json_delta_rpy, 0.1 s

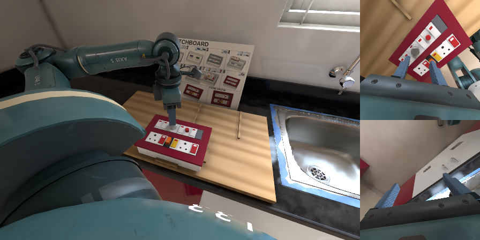R 390 -546 301, 0 0 -100, 0 100 0, 110. L 309 347 146, 1 0 -100, -53 -85 -1, 49. Base. Head 47 43. Camera 85 61 469, 49 54 -69, 74 -68 0

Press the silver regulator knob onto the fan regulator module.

{"left": {"position": {"x": -9.5, "y": -8.3, "z": 18.1}, "rotation": {"roll": 0.0, "pitch": -0.2, "yaw": 0.0}, "grip": 0.76}}
